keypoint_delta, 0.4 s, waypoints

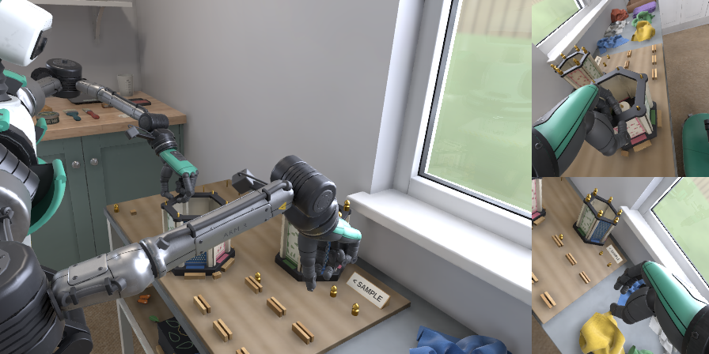R 98 393 553, 1 100 -1, 54 0 84, 24, tips 15 27 124, 23 66 125, 6 66 125, -10 41 66, -21 39 60. L -210 481 969, -8 97 -24, -90 4 44, 5, tips 18 -32 107, 19 -60 109, 6 -44 69, -10 -40 62, -19 -35 59. Base. Camera 637, 2 38 92, 100 -4 0

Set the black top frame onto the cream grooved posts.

R499499500476501463525501538t500461499i492540499m500479453r500500500l501500498 L501500500502499497493500502t501485491i503518488m500500501r500500500l501500500 B500500500
